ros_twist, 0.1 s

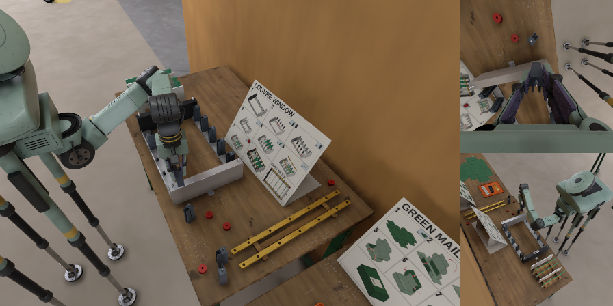R 510 -278 200, 0 -1 -100, -97 24 0, 21. Base. Camera 390 -849 871, 32 61 -72, 88 -47 0

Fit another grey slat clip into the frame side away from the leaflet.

twist: {linear: {x: -0.024, y: 0.224, z: -0.049}, angular: {x: -0.01, y: -0.01, z: -1.77}}
gripper: {position: 0.001}
cmd_vel: {linear: {x: 0.000, y: 0.000}, angular: {z: 0.00}}
